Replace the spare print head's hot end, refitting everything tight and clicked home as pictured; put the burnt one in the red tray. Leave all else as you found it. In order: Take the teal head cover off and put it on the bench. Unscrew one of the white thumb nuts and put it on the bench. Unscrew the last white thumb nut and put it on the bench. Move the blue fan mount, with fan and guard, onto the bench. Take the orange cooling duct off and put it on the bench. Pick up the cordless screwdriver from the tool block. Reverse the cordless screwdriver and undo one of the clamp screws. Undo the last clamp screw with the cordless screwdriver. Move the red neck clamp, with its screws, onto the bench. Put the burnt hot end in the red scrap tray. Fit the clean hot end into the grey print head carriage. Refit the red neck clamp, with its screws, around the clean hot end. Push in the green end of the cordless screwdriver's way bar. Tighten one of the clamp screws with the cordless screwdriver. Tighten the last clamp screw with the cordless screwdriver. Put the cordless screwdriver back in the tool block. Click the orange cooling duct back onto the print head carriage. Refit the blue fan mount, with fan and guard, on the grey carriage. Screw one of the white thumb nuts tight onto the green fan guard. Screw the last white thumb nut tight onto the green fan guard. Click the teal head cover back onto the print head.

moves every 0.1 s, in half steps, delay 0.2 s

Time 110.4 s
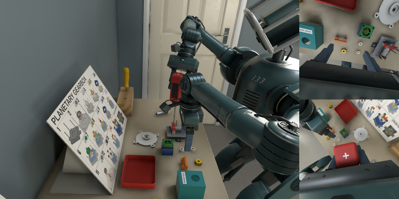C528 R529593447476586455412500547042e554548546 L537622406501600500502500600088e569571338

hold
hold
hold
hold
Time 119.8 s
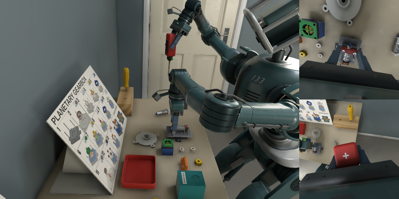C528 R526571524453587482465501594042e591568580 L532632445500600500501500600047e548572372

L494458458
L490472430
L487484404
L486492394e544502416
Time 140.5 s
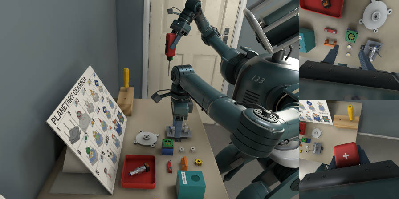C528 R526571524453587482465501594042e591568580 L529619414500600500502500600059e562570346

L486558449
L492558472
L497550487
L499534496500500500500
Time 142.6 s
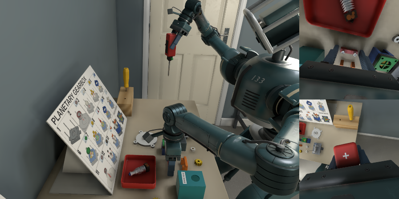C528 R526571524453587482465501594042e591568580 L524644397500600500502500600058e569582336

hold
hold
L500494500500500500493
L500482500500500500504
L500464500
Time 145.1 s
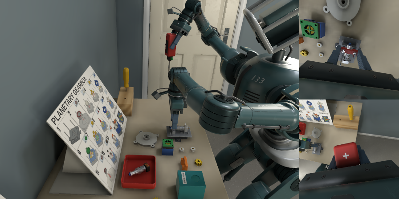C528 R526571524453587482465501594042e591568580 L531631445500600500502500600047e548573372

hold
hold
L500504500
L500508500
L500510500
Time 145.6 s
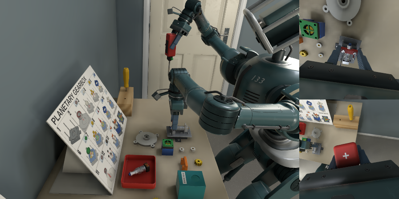C528 R526571524453587482465501594042e591568580 L531632445500600500502500600047e548574372

L500510500
hold
hold
R500498500
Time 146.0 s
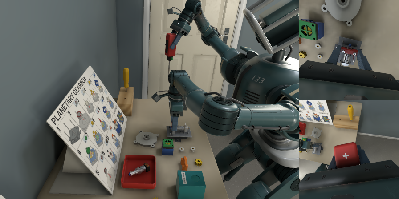C528 R526571524453587482465501594042e591568580 L531634445500600500502500600047e548575372

hold
hold
L503504500
hold
hold
L504504499
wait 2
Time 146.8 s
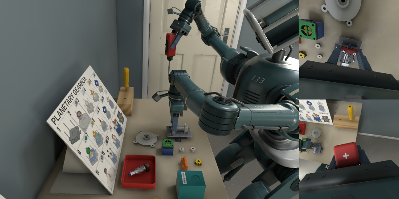C528 R526571524453587482465501594042e591568580 L531634445500600500502500600047e548574372

hold
L500502500
L497504500
hold
hold
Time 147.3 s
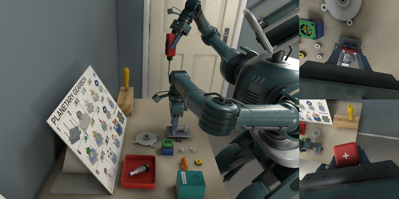C528 R526571524453587482465501594042e591568580 L532634445500600500502500600047e548575372

hold
L500500500500500500540
L500500500500500500540
L500500500500500500540
hold
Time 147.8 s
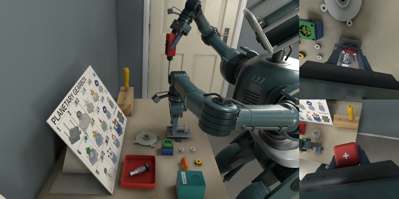C528 R526571524453587482465501594042e591568580 L531635445500600500502500600048e548575372

hold
hold
hold
hold
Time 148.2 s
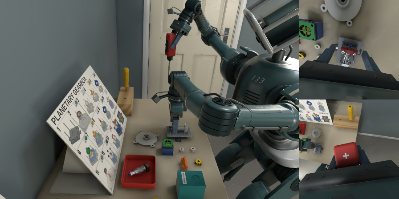C528 R526571524453587482465501594042e591568580 L531635445500600500502500600084e548575372

R502498493500498500500 L500492500
R504500483500496500500 L500478500
R507504465501490502500 L500458500500498497500
R511508441500482500500 L503436500499492493500e505464503
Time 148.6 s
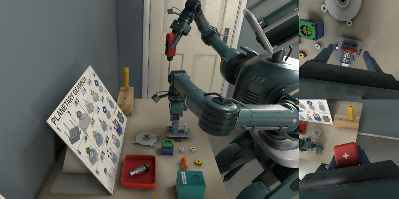C528 R526571523454587481464501593042e591568580 L531634445500600500502500600088e548575372

R515512422500474500500 L506424500502478480500
R519514411500466500500 L508422504504462465500
R521516404500462500500e473470481 L509430505510454455500
R521516401500458500500e469466476 L506434508513450453500
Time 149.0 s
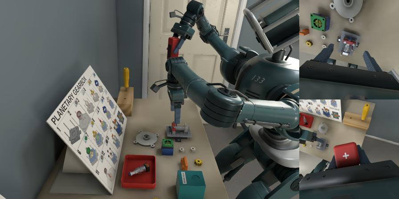C528 R529573509457586475450500586042e588564578 L532619445511599502490500599088e548569372

R521514401500458500500e465468474 L505438509517448455500
R521514404499458498500e460470468 L505440512521450456500
R521514410497462500500e460472465 L502438514528450458500
R518512419498468501500e462474464 L500436518532448460500
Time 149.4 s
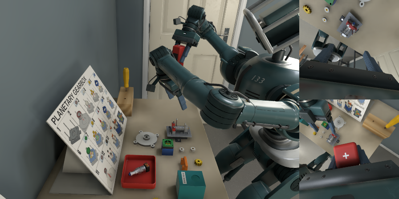C528 R533577487466587463426500567042e580557573 L534605447541589522453500588088e549569372

R514508433500476500500e465478467 L503442529533450465500
R512506448499484498500e473482471 L509452545535452468500
R509504464497490500500 L514472557533458475500
R506502476498492501500 L519498560530466483500
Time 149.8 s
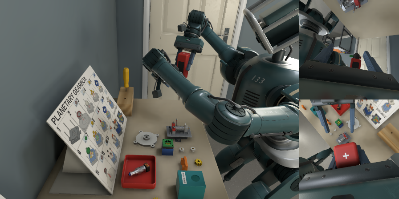C528 R536580471475586456413500549042e572551565 L534591453548565558423500564088e551574363

R503500487 L522516557521476490500
L523524549
R500498500 L519522539
L513516525
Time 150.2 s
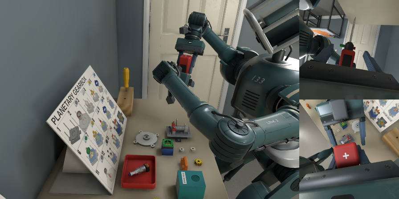C528 R537581466477586455411500545042e569549562 L538591465540547579411500545088e553581357

L507510512
L502504506
L501502502500500500500
hold
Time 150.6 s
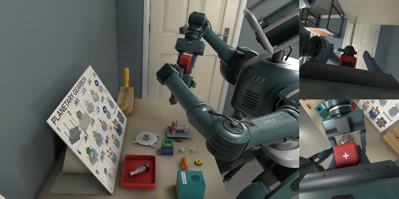C528 R537581466477586455411500545042e569549562 L541594470540547579411500545088e551583360

L500500500
L496500501
L491500505
L485500507e495490512
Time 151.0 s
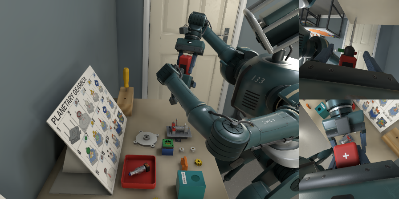C528 R537581466477586455411500545042e569549562 L541594470540547579411500545088e551583360

L479498510e493490516
L481498508
L487500506
L490500503
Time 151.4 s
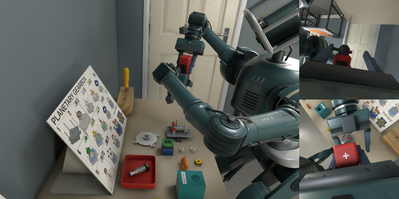C528 R537581466477586455411500545042e569550562 L537594472540547579411500545088e550582362

hold
L499496496
L497490484
L496484470
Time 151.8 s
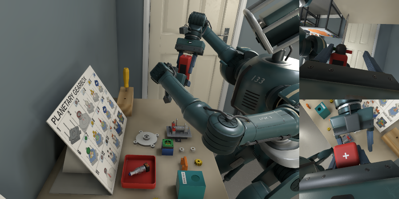C528 R537581466477586455411500545042e569549562 L536594472540547579411500545088e550582364

L491478458
L491486442493510504500
L495502426481524511500
R499498496 L500520416471534519500
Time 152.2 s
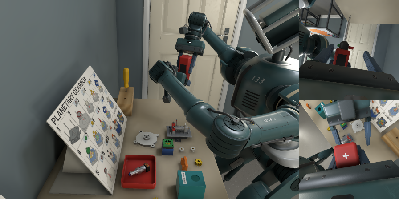C528 R537581466477586455411500545042e569549562 L534590464540548578411500546088e551581360

R498498491 L503538411465542524500
R493498482 L508546410465548530500e501470504
R487500472 L509548414466550534500e504472499
R484502459 L507546421470550536500e508476494
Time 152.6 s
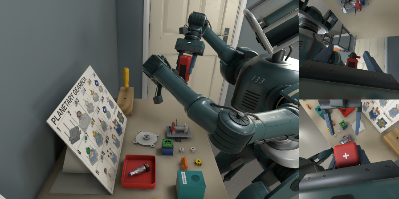C528 R537581464477586455411500545042e568549561 L534596446549569553427499568088e552577359

R479504447 L507548424473550539500
R476506444 L505548425477548541500
R479512450 L504546426481546542500
R483518462e480490464 L503546429485546541500
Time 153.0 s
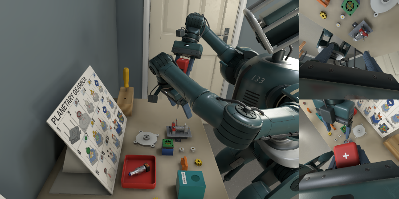C528 R532582455477586455411500545042e562545553 L535607429539590519457499590088e554572357

R488522473e486496478 L504544434490542537500
R496524485e490502488 L505540444493534532500
R499524496e495506497 L502532456497526524500
R500518500e497506500 L501522467499518517500
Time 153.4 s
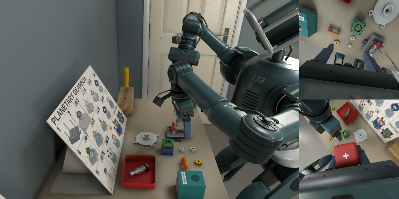C528 R529586447477586455411500546042e557544545 L536617413512599502489500599088e560573347

R498512501e498504501 L503516476501510510500
R501506502 L503512485500506506500
hold
hold
